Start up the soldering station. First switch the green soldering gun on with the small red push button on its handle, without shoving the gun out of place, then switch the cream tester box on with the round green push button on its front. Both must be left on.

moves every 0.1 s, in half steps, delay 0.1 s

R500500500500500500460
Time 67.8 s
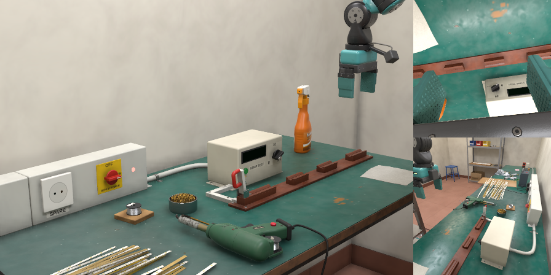C516 R593577625500600500431500428094e648484589

R494502492500500500460
R483506479500500500460
R465512459500500500460
R449518440500500500460
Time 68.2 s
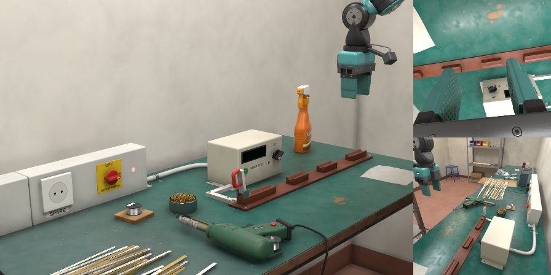C516 R591578622500600500431500428043e647484588

R439524429500500500468
R437528424
R437528424
R434530423
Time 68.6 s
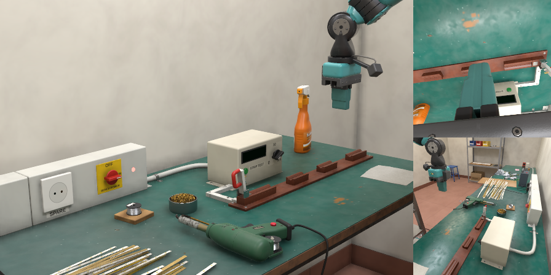C516 R578583607500600500430500428000e638487586

R436532426
R438536426
R438538426
R439542427
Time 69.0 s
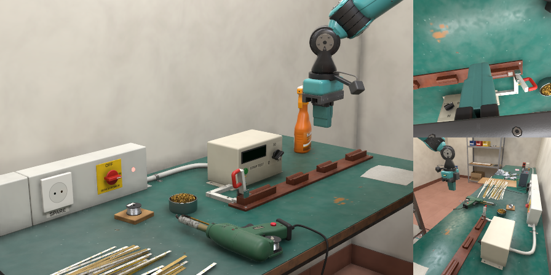C516 R566590592500600500430501428000e627492581

R440546431
R443550432
R444556434
R445562436
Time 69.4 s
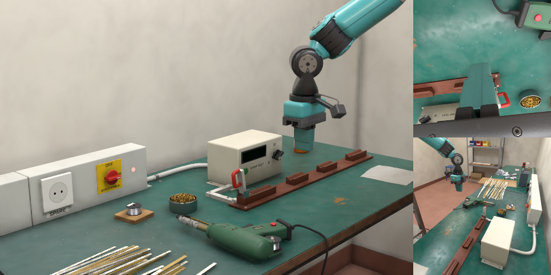C516 R551601575500600500431501428000e614501575

R451566444
R455572448
R466564461
R477550475
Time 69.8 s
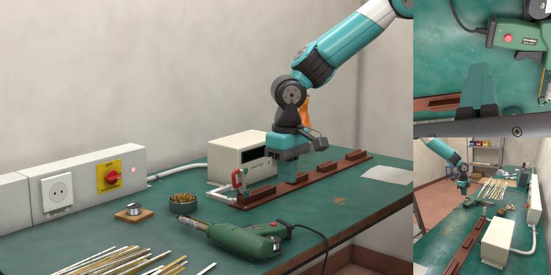C516 R541616563501600500431501428000e602514568

R488528488
R496510495
hold
hold
R501500502
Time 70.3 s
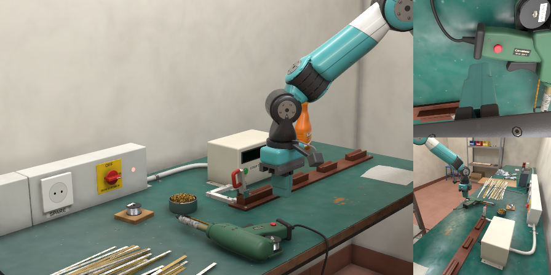C516 R539621561500600500431500428000e598520566

hold
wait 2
R493512495
R483528488
R479544484
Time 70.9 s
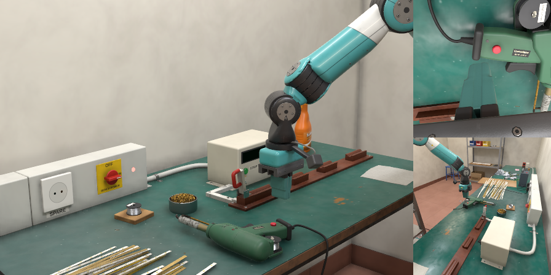C516 R538623560500600500431500428000e597521566

R481554483
R488552488
R496542495
R497528499
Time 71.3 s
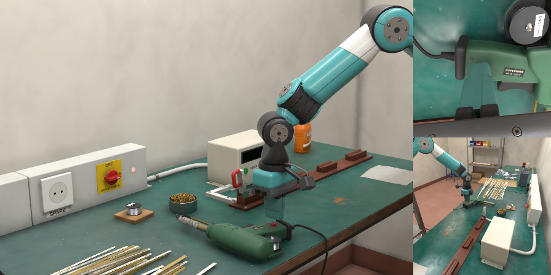C516 R534633557500600500431500428000e592531564

R500520500
R500510500
hold
hold
R501484502
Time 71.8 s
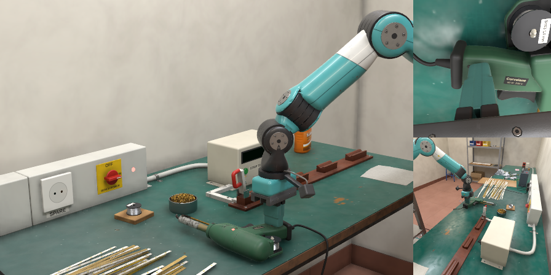C516 R534637557500600500431500428000e591534564

R502462504
R505434520501500502500
R507418539504500505500
R512420563509500509500
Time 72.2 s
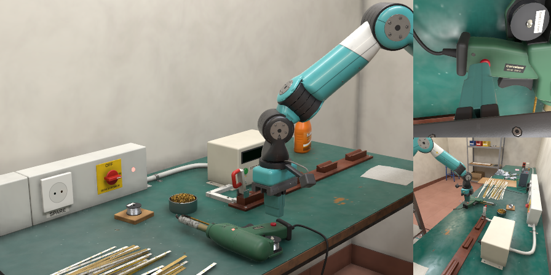C516 R534629559500600500431500428000e594528565

R517432581512500512500
R517448596517500516500
R514460604519500517500
R512472609520500519500
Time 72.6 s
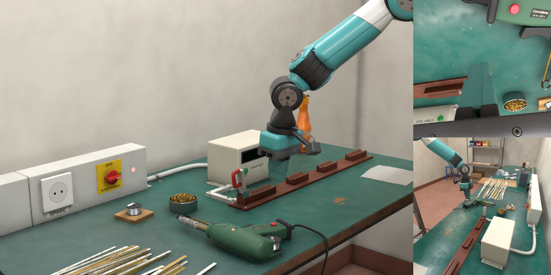C516 R537614575490599509431500428000e602514570

R509482611521500521500
R505494613521500521500
R501502613521500521500
R496510608518500520500
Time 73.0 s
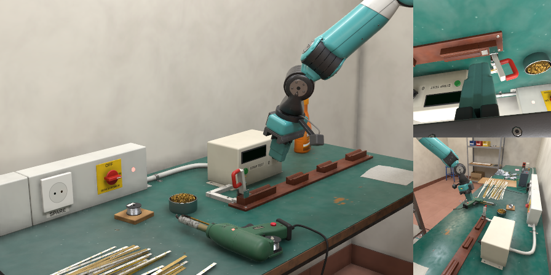C516 R540610600476594523431500428000e607509578

R494518607518500520500
R488528605517500516500
R483532595513500514500
R484528572510500511500
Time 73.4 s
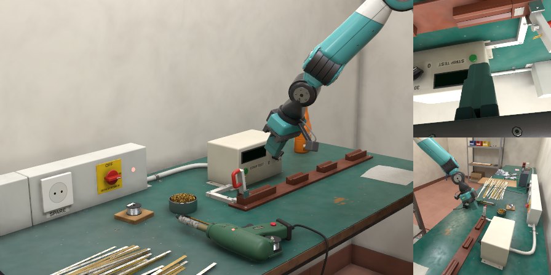C516 R538614623463586536431500428000e605512589

R488522548505500506500
R491512522
hold
hold
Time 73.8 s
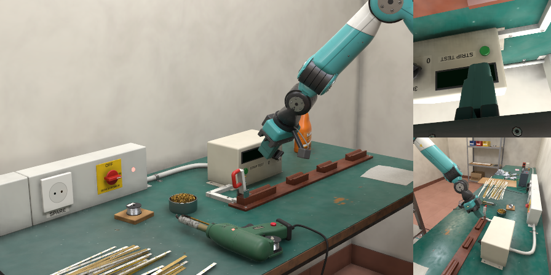C516 R535619635459582539431500428000e602518595

hold
hold
hold
R499500498
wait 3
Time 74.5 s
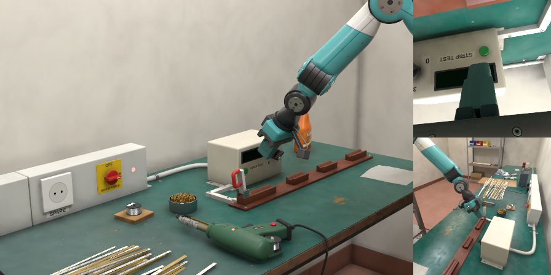C516 R535618634459582539431500428000e602518595

R498512501
R496530502
R493552508
R486566513
